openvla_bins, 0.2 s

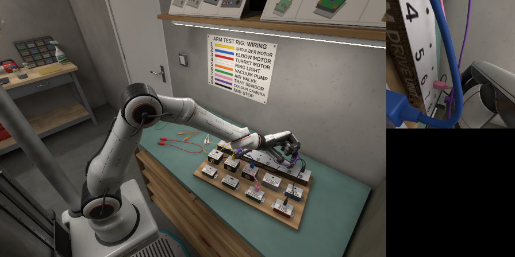R 444 146 820, 74 66 -11, 58 -55 61, 0, tips 24 53 154, 26 81 158, 9 65 88, -14 62 78, -31 60 71. Base. Camera 731, -7 -80 -60

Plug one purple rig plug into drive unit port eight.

129 132 131 128 128 128 0 128 128 128 128 128 128 128 128 128 128 128 128 128 128 128 128 128 128
